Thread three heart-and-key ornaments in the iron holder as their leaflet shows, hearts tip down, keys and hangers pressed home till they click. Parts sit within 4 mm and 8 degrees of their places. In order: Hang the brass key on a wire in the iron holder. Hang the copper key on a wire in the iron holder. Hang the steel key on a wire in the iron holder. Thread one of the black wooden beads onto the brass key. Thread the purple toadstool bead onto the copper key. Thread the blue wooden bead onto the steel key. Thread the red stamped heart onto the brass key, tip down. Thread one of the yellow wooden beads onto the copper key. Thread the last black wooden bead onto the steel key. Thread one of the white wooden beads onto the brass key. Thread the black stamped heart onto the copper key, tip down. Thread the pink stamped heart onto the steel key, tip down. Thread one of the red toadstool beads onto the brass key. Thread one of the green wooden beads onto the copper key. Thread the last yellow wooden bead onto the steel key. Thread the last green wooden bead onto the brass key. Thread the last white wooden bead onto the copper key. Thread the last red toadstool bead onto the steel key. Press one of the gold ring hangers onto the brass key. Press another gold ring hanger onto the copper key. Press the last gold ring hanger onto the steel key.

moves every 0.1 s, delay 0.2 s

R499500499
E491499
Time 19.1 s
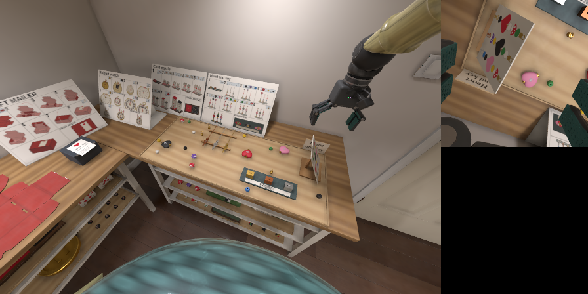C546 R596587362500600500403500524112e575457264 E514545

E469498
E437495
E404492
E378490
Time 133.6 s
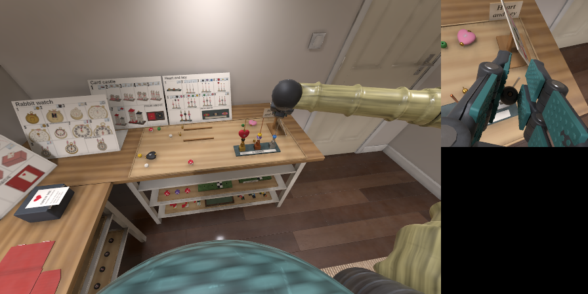C545 R563595400528567569593500462019e657551311 E493545

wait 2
R502500503
R506501508499500499500
R510502513498500497500
R512502516498500495500
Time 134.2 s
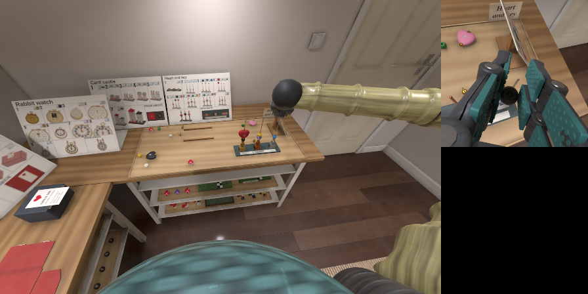C545 R564595401528567569593500462019e657551311 E493545

R508503512499500496500
R504505505500500497500
R501507501
R500508500
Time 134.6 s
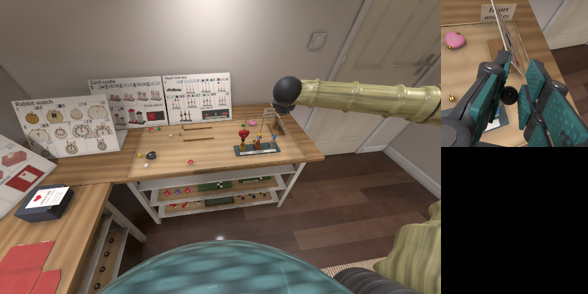C545 R568596406532567567592494462019e657550312 E493545

R500508500
R500506500
R499504500
hold
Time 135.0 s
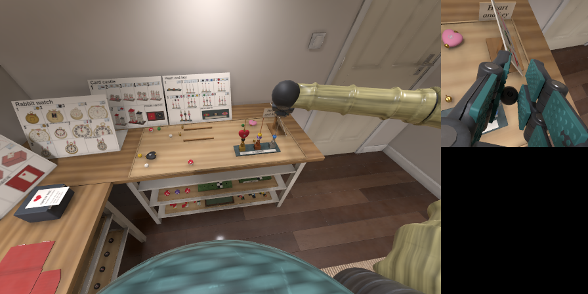C545 R569598407532567567592493462019e656551312 E493545

hold
hold
R500506499
R500513499
R500523500
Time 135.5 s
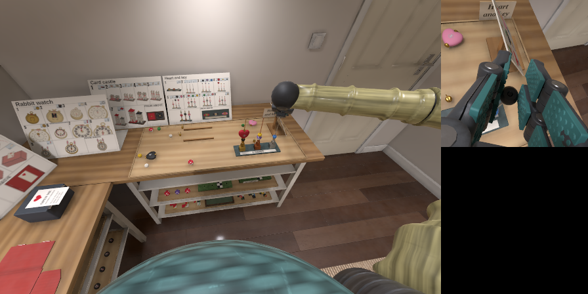C545 R568599407532567567592493462019e656551313 E493545

R499531500
R499535500
R499535499e500513504
R499531499e499512504
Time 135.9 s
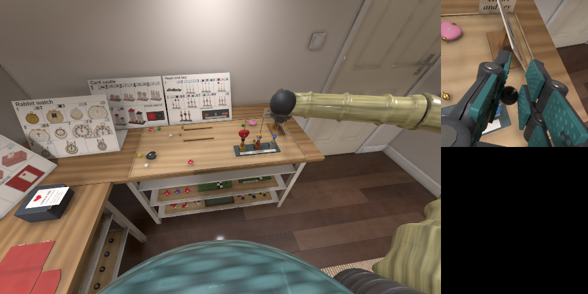C545 R568610407533567567592493462019e656555314 E493545

R499526500e498508504
R499520500e500506502
R499516499
R499512499
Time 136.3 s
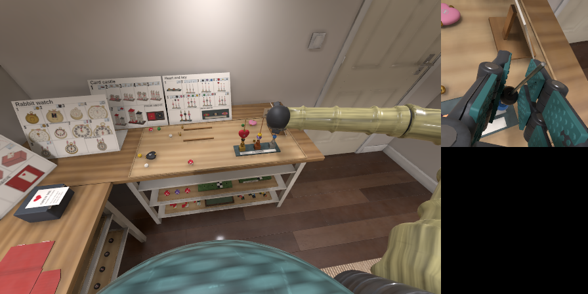C545 R568621407533567567592493462019e655559316 E493545

R499507500499500500518
R499504500
hold
hold
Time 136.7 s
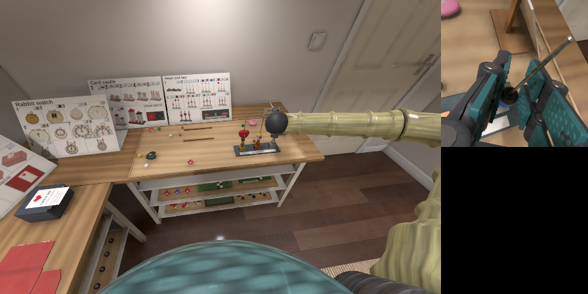C545 R568626407533567567592493462022e655561317 E493545

hold
hold
R498495495
R495489489
R490480479
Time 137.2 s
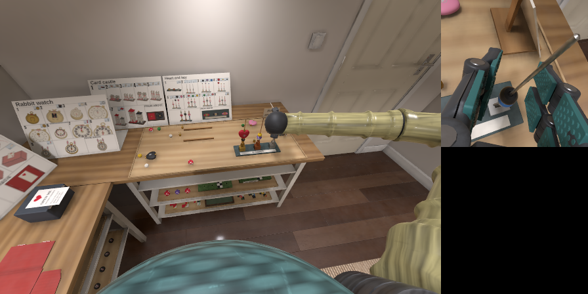C545 R568627407532567567592493462038e655561317 E493545

R484472471501500500500
R474467466
R465466467500501501500
R455472473500501501500
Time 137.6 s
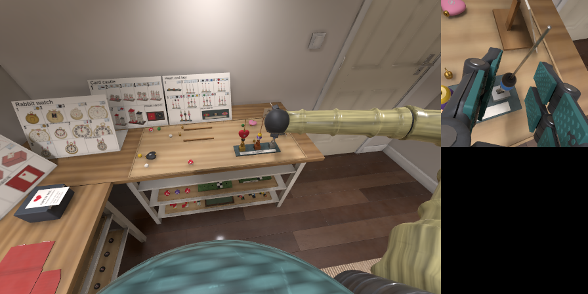C545 R564618398532567567592493462038e656558315 E493545

R447479480501500500500e461478537
R440488490501500500500e450480545
R437496499e444482547
R437504506e439489546
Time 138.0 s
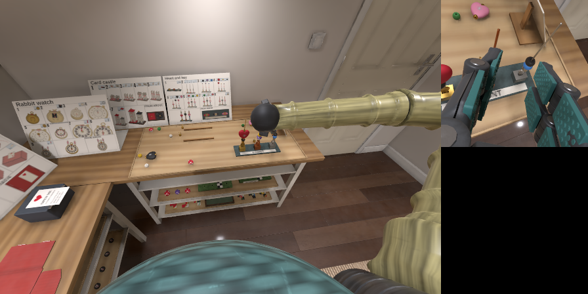C545 R546606386532566568592495462038e645549326 E493545

R439509511501500501500
R441512515e439490534
R442515518e436482528
R442516520500500501500e439489525
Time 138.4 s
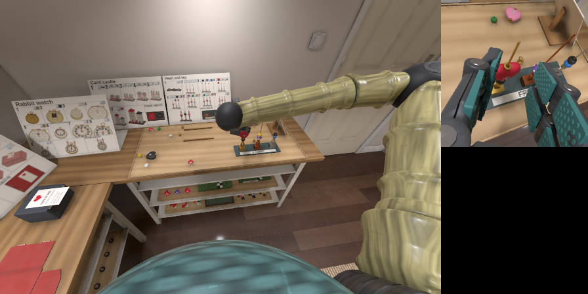C545 R520606388532565568592495462038e619544346 E493545

R443517522
R446519523500499501500
R446520524
R446520524500499501500
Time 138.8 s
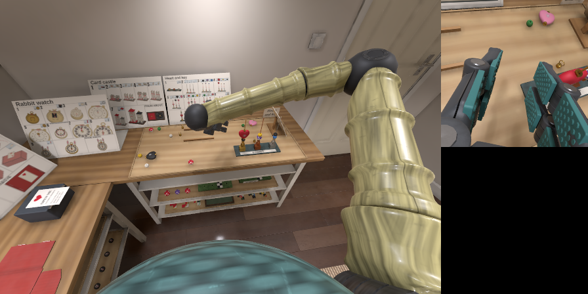C545 R494612397532566568592496461038e592542358 E493545

R446520525500499502500
R447520526
R448520526
R447519526
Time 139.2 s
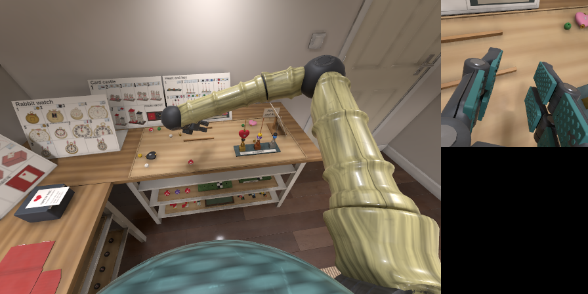C545 R471621407531566568592497461038e568548365 E493545

R447519526501499501500
R447519526501499502500
R448519525
R452517523
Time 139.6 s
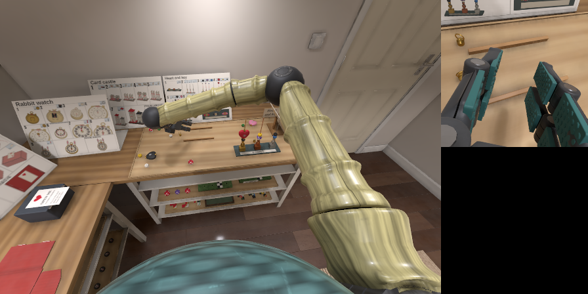C545 R447629419531567568592497461038e544556367 E493545

R458514520501498501500
R471511514501498502500
R484508509
R494504505
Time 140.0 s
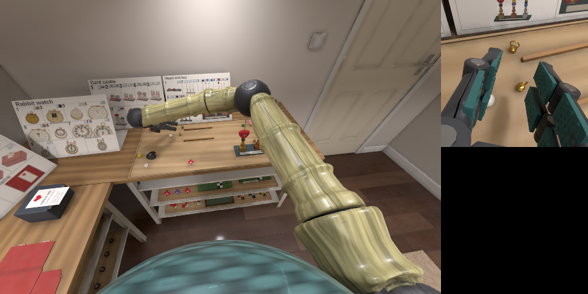C545 R426636428530567568592498461038e522565365 E493545

R499502502
hold
hold
hold
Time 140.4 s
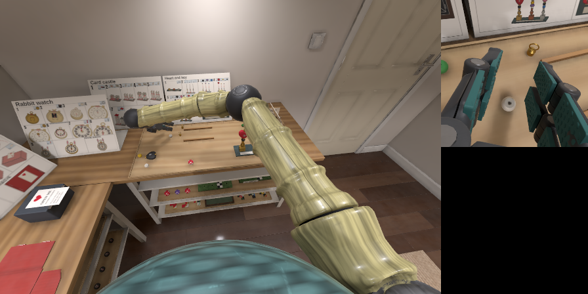C545 R421638431528567569593500462038e517567364 E493545

R503507499
R506514498
R505523499
R502528500
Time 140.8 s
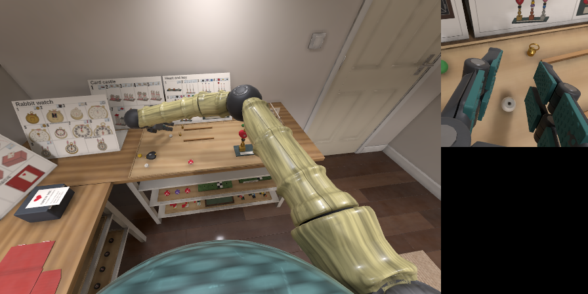C545 R421639431528567569593500462038e518567364 E493545

R500523499
R501515499
R501507500
hold
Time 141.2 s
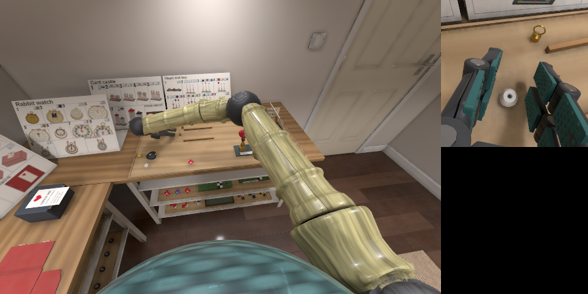C545 R423649430528567569593500462038e518573365 E493545

hold
hold
R500500500500500500477
hold
hold
